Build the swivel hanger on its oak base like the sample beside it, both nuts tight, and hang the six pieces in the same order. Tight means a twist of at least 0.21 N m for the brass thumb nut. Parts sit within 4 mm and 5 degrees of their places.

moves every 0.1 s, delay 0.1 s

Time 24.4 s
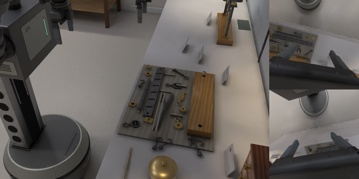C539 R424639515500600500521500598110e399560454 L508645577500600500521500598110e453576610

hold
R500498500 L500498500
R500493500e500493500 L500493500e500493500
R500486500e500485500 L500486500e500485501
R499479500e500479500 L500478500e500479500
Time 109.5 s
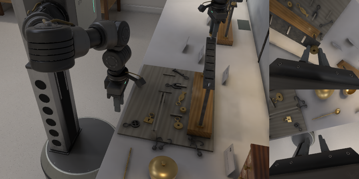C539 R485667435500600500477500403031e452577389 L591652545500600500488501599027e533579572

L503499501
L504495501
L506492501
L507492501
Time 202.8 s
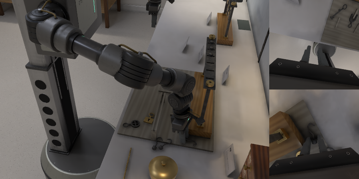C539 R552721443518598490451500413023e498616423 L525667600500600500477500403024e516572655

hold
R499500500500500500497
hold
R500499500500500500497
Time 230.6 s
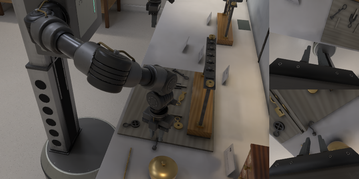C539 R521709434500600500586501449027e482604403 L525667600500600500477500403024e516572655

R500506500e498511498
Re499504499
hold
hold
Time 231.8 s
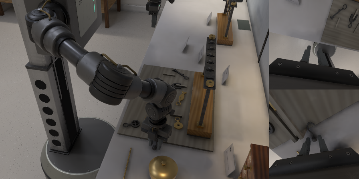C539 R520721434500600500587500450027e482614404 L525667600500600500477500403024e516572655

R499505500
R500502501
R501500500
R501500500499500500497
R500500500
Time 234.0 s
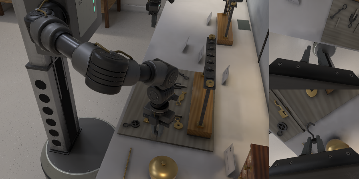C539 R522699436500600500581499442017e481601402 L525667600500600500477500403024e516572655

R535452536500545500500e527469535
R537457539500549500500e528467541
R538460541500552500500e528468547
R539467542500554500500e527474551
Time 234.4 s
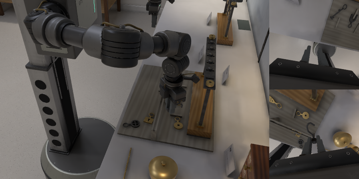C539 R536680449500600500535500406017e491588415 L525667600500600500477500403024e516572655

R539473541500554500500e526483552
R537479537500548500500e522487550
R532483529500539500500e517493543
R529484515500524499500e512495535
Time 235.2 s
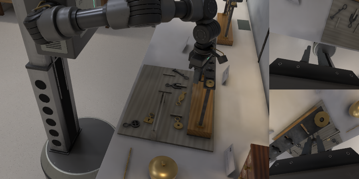C539 R562661469500600500444500417017e505578447 L525667600500600500477500403024e516572655

R502475499
R505475498
R507475498
R505474499
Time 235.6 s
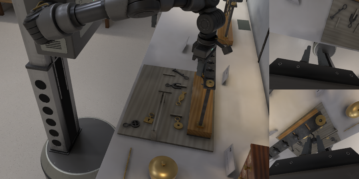C539 R563651469500600500444500417017e504571451 L525667600500600500477500403024e516572655

R502473499500504500500e495484511
R499482500502516500500e496489503
R498491500504531500500e497495494
R498498499505543501500e497500487
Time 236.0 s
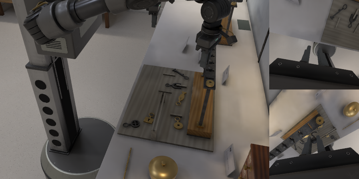C539 R564642468500600501437501422017e502566455 L525667600500600500477500403024e516572655

R499499499506550502500e497501484
R499500499507552503500e496501483
R498499500507549504500
R498500500505537504500e498503488
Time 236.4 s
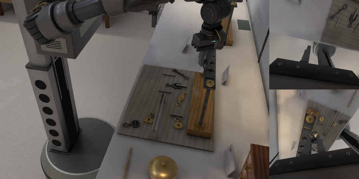C539 R564641468501600509403503476017e501566450 L525667600500600500477500403024e516572655

R499501500503523503500
R500501500501510501500
R500501500501503500500
hold
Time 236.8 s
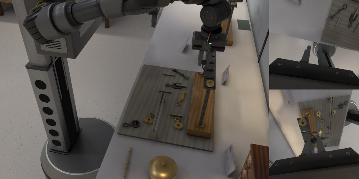C539 R564641468501599514401499514017e501567446 L525667600500600500477500403024e516572655

R499500500500500500500
hold
hold
hold
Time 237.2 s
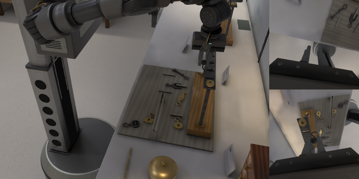C539 R563641468502599514401500514017e500568445 L525667600500600500477500403024e516572655

R509498497498505499500
R518497495496510498500
R522500495496508499500
R519503496498504499500
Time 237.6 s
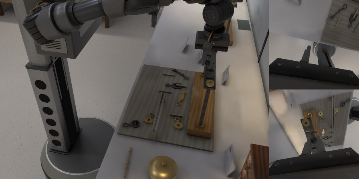C539 R568641467504599511402502522017e502568449 L525667600500600500477500403024e516572655

R512506498
R505508498
R500509498
R499509499
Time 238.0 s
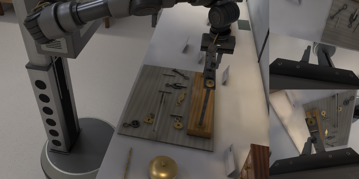C539 R572643466505599510403502524017e505572456 L525667600500600500477500403024e516572655

R500506500
hold
R500500500
hold
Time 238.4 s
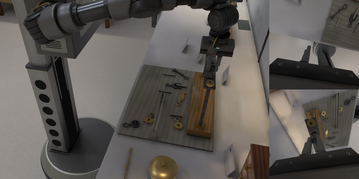C539 R572646466505599510403502524017e505573455 L525667600500600500477500403024e516572655

hold
hold
hold
R500507501
R500515500
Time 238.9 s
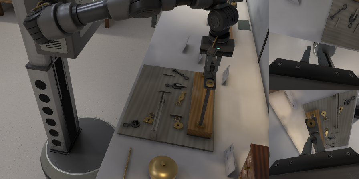C539 R572646466505599510403502524017e505573454 L525667600500600500477500403024e516572655

R499521500
R499520500
R499516500
R499511500
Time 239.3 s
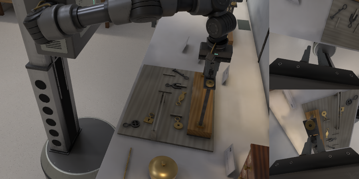C539 R572653466505599510403502524017e506577452 L525667600500600500477500403024e516572655

R499506500
R500502500500500500507
hold
hold
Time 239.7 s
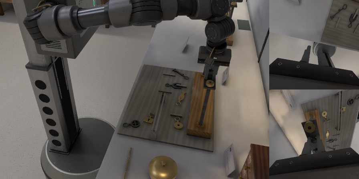C539 R572656466505599510403502524018e506579451 L525667600500600500477500403024e516572655

hold
hold
hold
R499487501e497488504
R496475503
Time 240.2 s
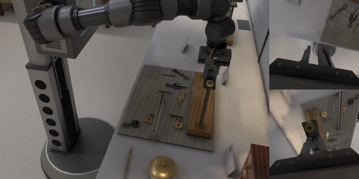C539 R572656466504599510403502524024e506579451 L525667600500600500477500403024e516572655

R486472512499502501500
R475480522499503501513
R465494532498505501500e489482485
R459509537497506502500e491489486
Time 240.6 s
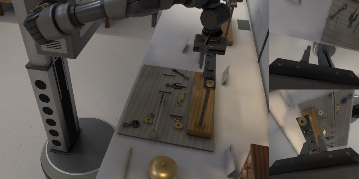C539 R565646472504600508404502526024e503571450 L525667600500600500477500403024e516572655

R461526539497506502500e500504494
R470539537498505502500e508518500
R483551530499504502500e515531508
R494558523499504502500e517537513
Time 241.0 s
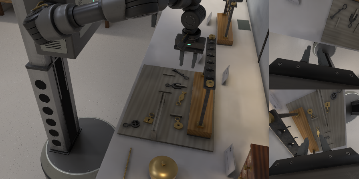C539 R552658487503600504406501534037e502571447 L525667600500600500477500403024e516572655

R500562518499504501500e517541517
R502562517499504501500e515545518
R502562516499503501500
R502561515499503501500
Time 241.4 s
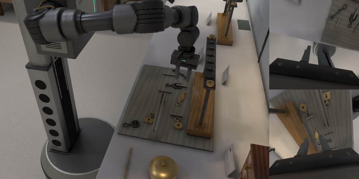C539 R551682495500600502408499539037e509587453 L525667600500600500477500403024e516572655

R502559514498503500500
R502556512
R501544508
R500530503500501500500
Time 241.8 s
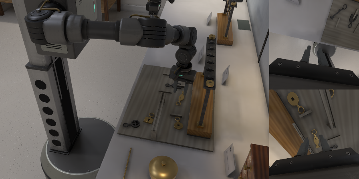C539 R552706500500600500409500542037e512606462 L525667600500600500477500403024e516572655

R500514500
R500505500
hold
R500500500
hold
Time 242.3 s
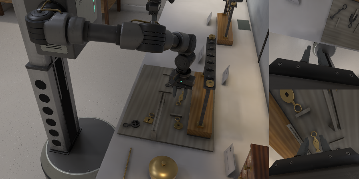C539 R552712500499600500410499543037e512612465 L525667600500600500477500403024e516572655

hold
R500508499500499500500
R500516499
R500521499
R501519499500499499500
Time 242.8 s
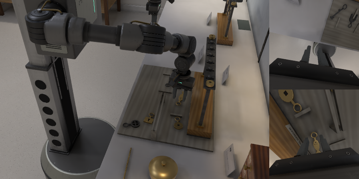C539 R552715500499600500409499542037e512614465 L525667600500600500477500403024e516572655

R500516499
R500510500
R500505500
hold
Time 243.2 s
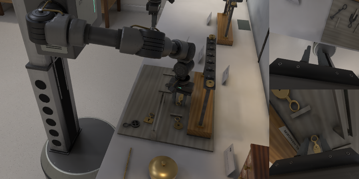C539 R553721500500600500409500541037e512619467 L525667600500600500477500403024e516572655

hold
R500500500500500500497
hold
hold
R499500500500500500497
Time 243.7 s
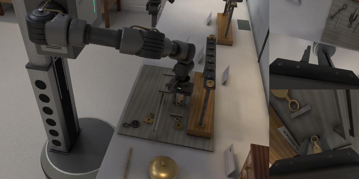C539 R553722500500600500409500541035e512620467 L525667600500600500477500403024e516572655

R499500500500500500497
R500500500500500500497
R500500500500500500497
R500500500500500500497
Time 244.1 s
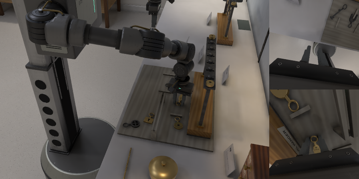C539 R553722500500600500409500541029e512620467 L525667600500600500477500403024e516572655

R500500500500500500497
hold
R500500500500500500497
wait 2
R500485500500500500497e502485498
R500467500
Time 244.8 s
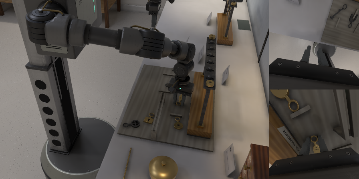C539 R553722500500600500409500541027e512620467 L525667600500600500477500403024e516572655

R500448499
R499438500500499501500
R499432502499494501500
R498433504498485501500
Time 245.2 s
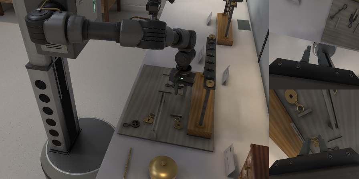C539 R553704500500600500409500541027e512606463 L525667600500600500477500403024e516572655

R498437510495471501500e495447518
R498443514492458501500e493448531
R500457513491454500500e492457534
R504471510492457499500
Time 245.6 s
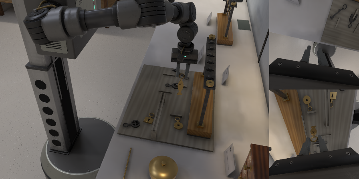C539 R552679503500600494400501505027e511585468 L525667600500600500477500403024e516572655

R507485505494466499500
R509494502494474498500
R513499499489473493500e498496517
R517498500483468488500e499501518
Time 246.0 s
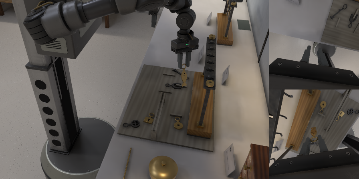C539 R554671506507599486410500457027e508577477 L525667600500600500477500403024e516572655

R517497500479467482500e498499518
R517496501478470477500e498500516
R518495501479471472500e499503513
R518494502482472471500e502510508
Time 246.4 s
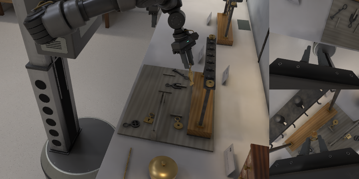C539 R561670506538588470437501423027e507576484 L525667600500600500477500403024e516572655

R517494504485473469500e504514502
R517493506488473468500e508524493
R514493507492476472500e509528485
R511494505495481479500e509529477
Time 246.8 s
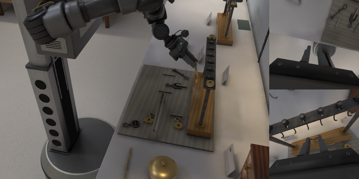C539 R568668507579556476471500404027e509582485 L525667600500600500477500403024e516572655

R510497501499492493500e505516474
R509500499501501507500e501500478
R508500500503505514500
R506500501503505514500
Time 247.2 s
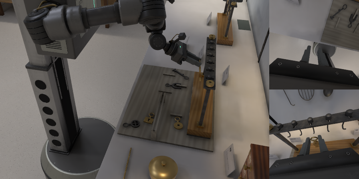C539 R572667508588545487485500401027e511589476 L525667600500600500477500403024e516572655

R503500500502504510500
hold
hold
hold
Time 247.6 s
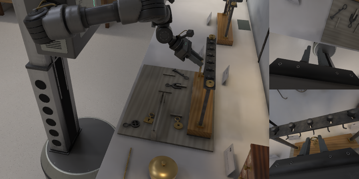C539 R574667509580558483480500402027e511586474 L525667600500600500477500403024e516572655

hold
R506500498
R511501497500501500500
R514503496
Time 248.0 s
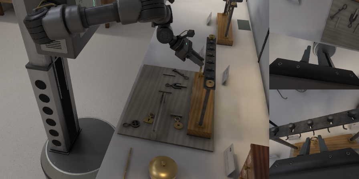C539 R576667508580557483480500402027e511587473 L525667600500600500477500403024e516572655

R513504497500501500500
R511505497
R508506498500501500500
R506508498
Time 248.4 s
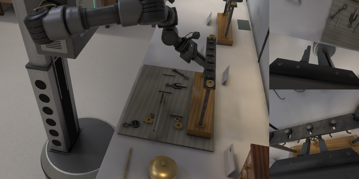C539 R581669507580558482478500402027e511589473 L525667600500600500477500403024e516572655

R504508499e502511498
hold
hold
R500499500
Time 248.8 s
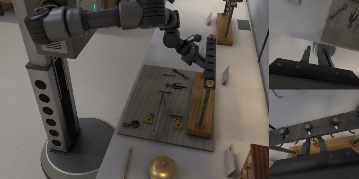C539 R582671506579558482478500403027e512592473 L525667600500600500477500403024e516572655

hold
hold
R500500500500501500506
hold
R499500500
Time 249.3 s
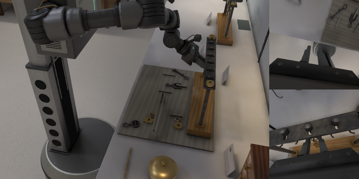C539 R582671506579558481477500403027e512592473 L525667600500600500477500403024e516572655

hold
hold
hold
R488493502501500500500
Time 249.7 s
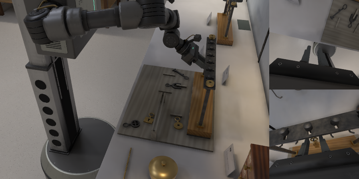C539 R582671506579558481477500403033e512592473 L525667600500600500477500403024e516572655

R476487503503501500500
R465489498510507501500
R460499490519514504504e498489488
R455512481528522506500e496483484
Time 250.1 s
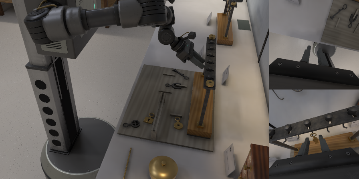C539 R574668507579559482474505404033e511590471 L525667600500600500477500403024e516572655

R452521474534529508500e495482479
R450525471536534509500e496494469
R448525470536537510500e496504462
R448525470533539511500e494500462
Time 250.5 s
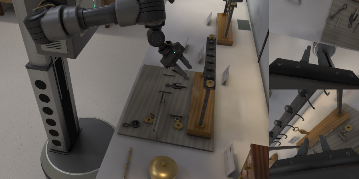C539 R556674499567573485441539429037e510585463 L525667600500600500477500403024e516572655

R448526471531540511500e493503463
R447526471529542512500e492509460
R446525471527543512500
R447524470524544513500
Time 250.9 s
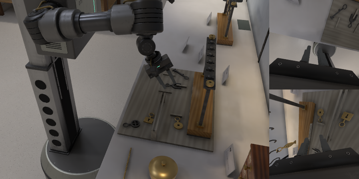C539 R535684487548587489412547490037e507587447 L525667600500600500477500403024e516572655

R448525471521545513500
R448524472518546514500
R448523473515546514500
R448523473513547515500
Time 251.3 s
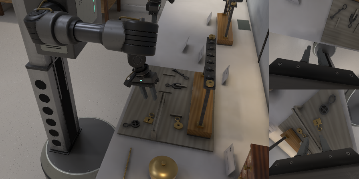C539 R514694476527596494421526556037e502595429 L525667600500600500477500403024e516572655

R450523473510546515500
R458522477507539513500
R467522482504530510500
R481522490502517506500
